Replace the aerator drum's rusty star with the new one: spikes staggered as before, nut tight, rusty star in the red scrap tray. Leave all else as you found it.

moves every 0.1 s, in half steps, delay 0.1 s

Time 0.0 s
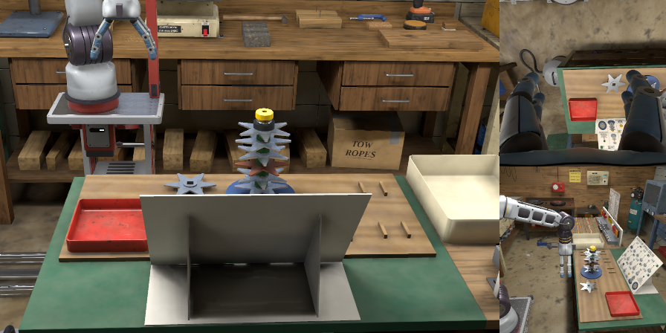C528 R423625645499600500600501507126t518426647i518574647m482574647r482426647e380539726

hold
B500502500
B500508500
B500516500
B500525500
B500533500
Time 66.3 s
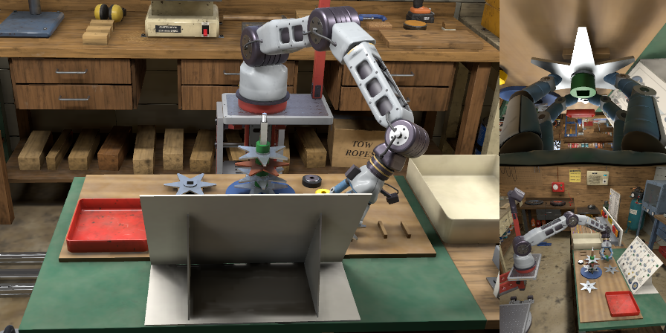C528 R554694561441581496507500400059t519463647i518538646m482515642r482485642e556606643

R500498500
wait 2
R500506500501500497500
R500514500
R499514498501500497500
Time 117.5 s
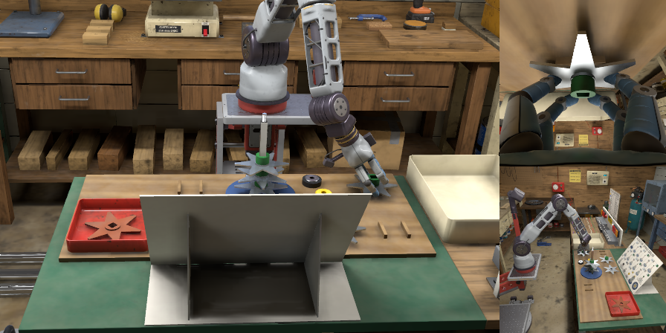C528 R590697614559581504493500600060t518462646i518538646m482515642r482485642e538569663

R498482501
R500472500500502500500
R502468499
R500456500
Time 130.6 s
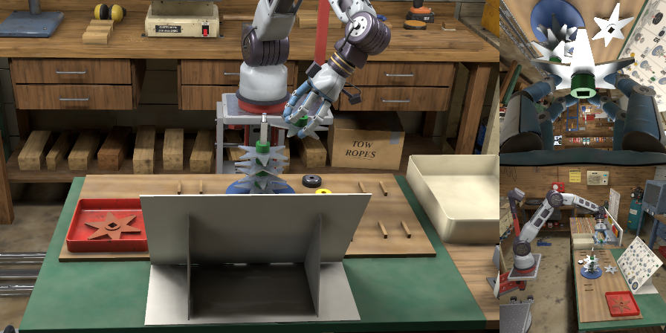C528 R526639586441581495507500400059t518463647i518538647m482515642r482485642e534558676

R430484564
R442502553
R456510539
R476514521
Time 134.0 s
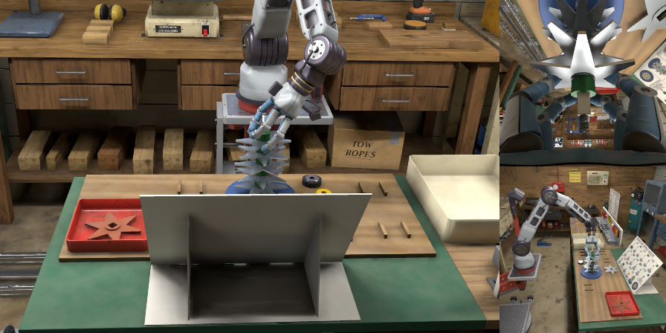C528 R510660600441581495507500400065t518460647i518541647m482517642r482483642e529556678

Rt500491500i500510500m500519504r500481504
Ri500507500m500521504r500479504
Rt500498500i500502500m500516502r500484502
Rt500503500i500498500m500510501
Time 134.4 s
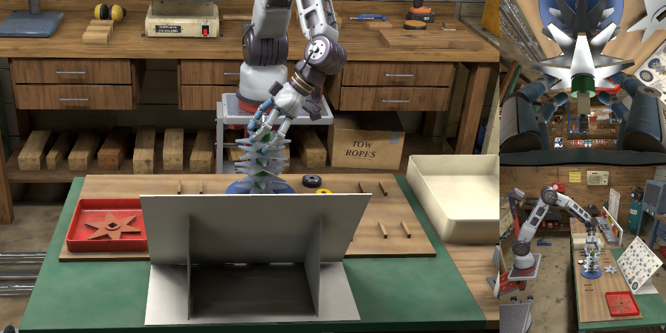C528 R510660600441581495507500400082t518451647i518549647m482536646r482464646e530556678

Ri500497500r500496500
Rt500504500i500496500r500498500
Rt500503500i500496500
Rr500499500
Ri500498500
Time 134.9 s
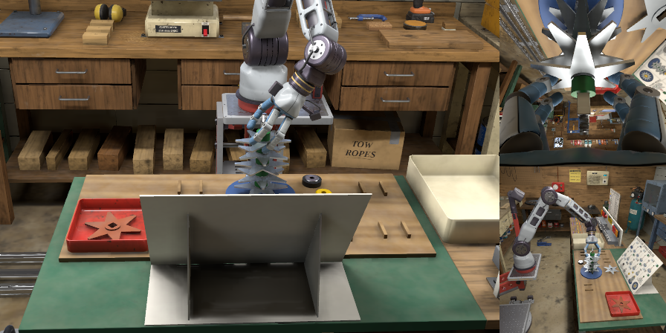C528 R510660600441581495507500400072t518456647i518545647m482543647r482458646e530555678

R500498500t500498500i500501500m500503500r500497500
R500482500t500496500i500503500m500504500r500495500
R500460500
R501430494
R501408487
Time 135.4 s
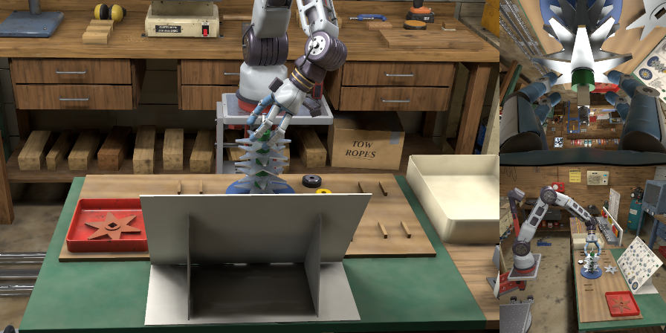C528 R510655600441581495507500400077t518453647i518546647m482546647r482454646e529553682

R503404476
R503420462
R509452434m500501500
R510486411
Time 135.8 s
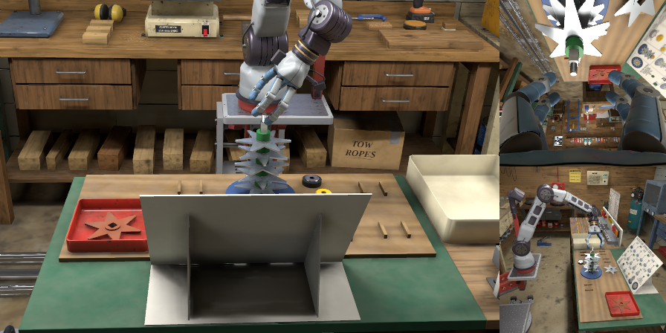C528 R511637594442581495507500400077t518453647i518547647m482546647r482453646e528553681

R510528404
R510554411
R510574421
R509586431
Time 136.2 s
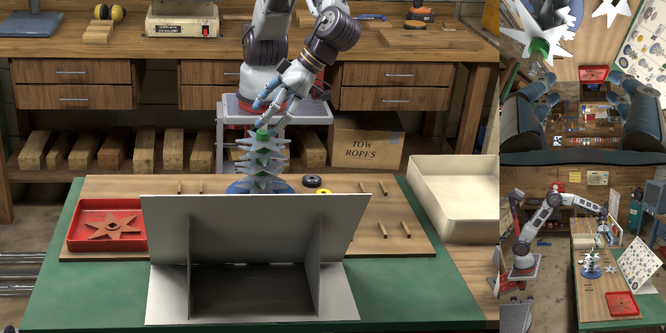C528 R513643575441581496507500400077t518453647i518547647m482547647r482453646e532566664

R507594445
R506600455
R504604463
R503606469500500500500
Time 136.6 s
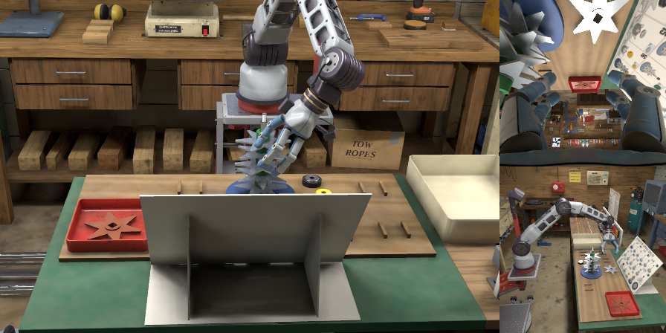C528 R515659565441581496507500400078t518453647i518547647m482547647r482453646e533577654

R504606473
R503600476
R504580481
R502556484
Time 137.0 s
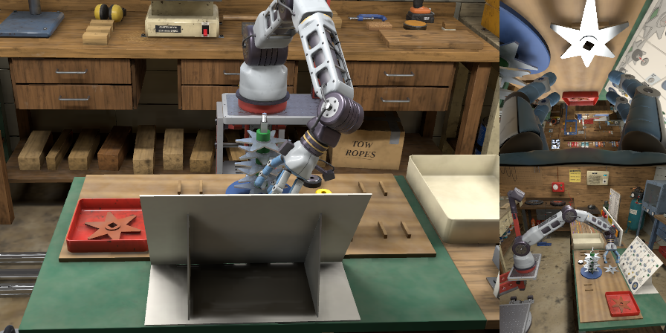C528 R515681559441581497506501400078t518453647i518547647m482547647r482453646e535590645

R502532492
R499516496
R500506500
R500504500
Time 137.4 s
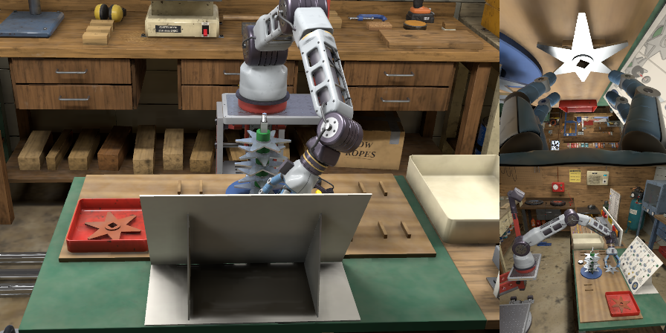C528 R516689557441581496507500400078t518453647i518547647m482547647r482453646e536596642

hold
hold
R500512500t500503500i500497500m500497500r500504500
R499526498t500505500i500496500m500496500r500505500
R499532498i500496500m500496500
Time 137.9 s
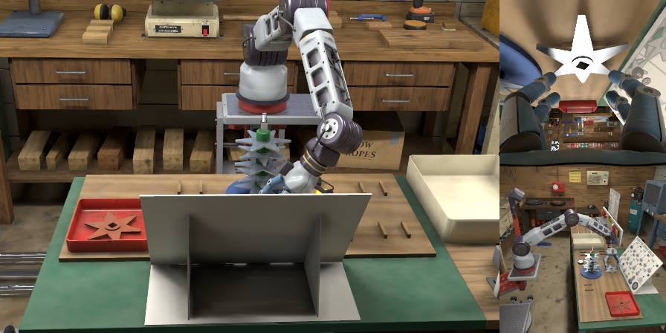C528 R516691557441581496507500400075t518454647i518546647m482546647r482455646e536597641

R500528500t500503500i500495500m500495500r500506500
R501520502t500501500i500499500m500499500r500501500
R500514500t500503500i500496500m500496500r500505500
Rt501500500i500501500m500500499r500499500
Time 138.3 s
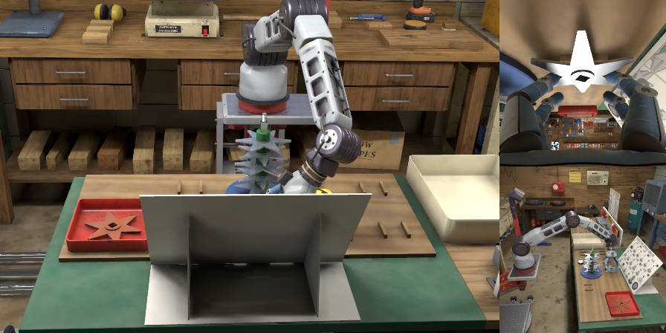C528 R516696557441581496507500400067t518458647i518542647m482542647r482459646e536599640

R500502500
Ri500498500m500499500r500502500
Ri500495500m500495500r500504500
hold
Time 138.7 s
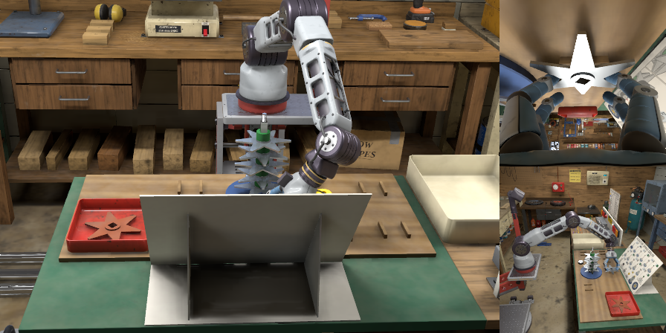C528 R516697557441581496507500400066t519458647i518541647m482540646r482461646e536600640

Rt500502500i500497499m500497500
Rt500508499i500489498m500491499r500510499
Rt500514498i500482497m500484497r500517497
Rt500515498i500479496m500482496r500518496
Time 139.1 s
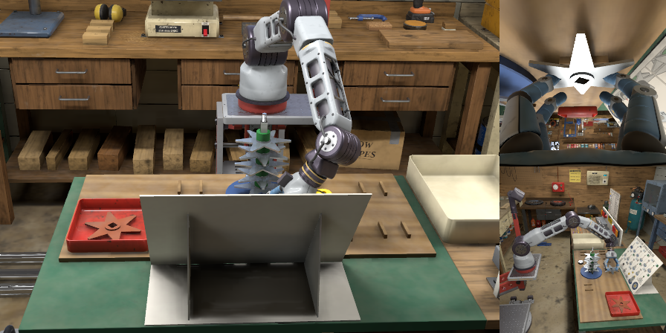C528 R516697557441581496507500400062t519460646i518538646m482533646r482467646e536600640

Rt500518497i500476495m500484496r500516496
R500500500t500518497i500475495m500490498
hold
Ri500476495m500498500r500502500
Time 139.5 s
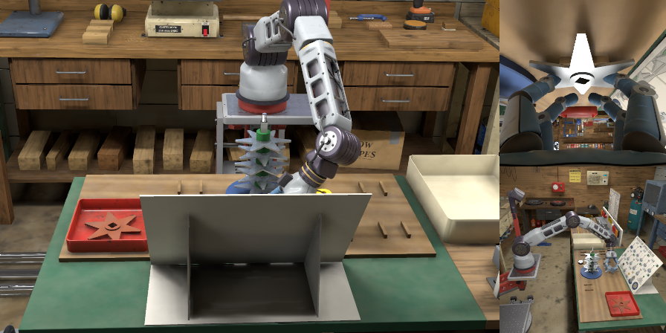C528 R516697557441581496507500400060t519461646i518537646m482515642r482485642e536600640

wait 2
R500492500
R500482500
R500474500
R500468500
